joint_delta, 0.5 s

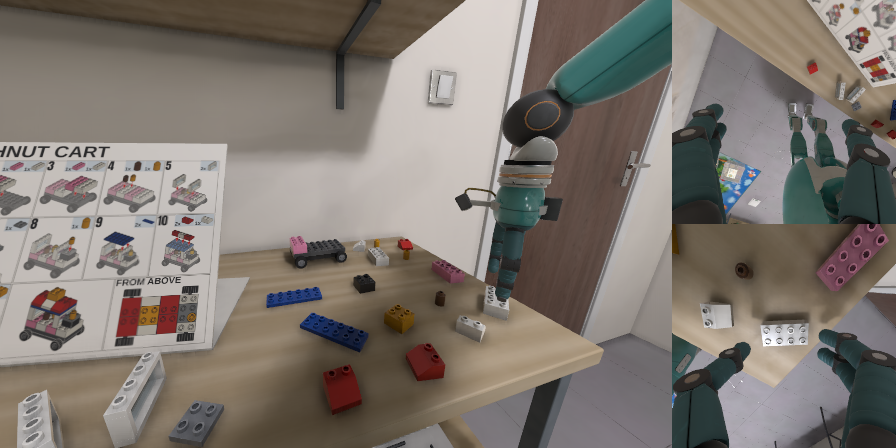R joints 74 132 -98 133 93 -48 95, 208 -493 57, 0 0 -100, 18 -98 0, 75, tips 0 -47 146, 12 46 146, -12 46 147. L joints 111 71 -59 98 110 -111 149, 456 220 341, 0 0 -100, 0 -100 0, 126, tips 0 75 145, 12 -74 147, -12 -74 147. Torso joints 448. Base. Head -46 15. Camera 170 -67 238, 67 -69 -26, -72 -70 0

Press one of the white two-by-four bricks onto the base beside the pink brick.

R472449467481445555547501t500500500i500500500m500500500 B500500500 E500500
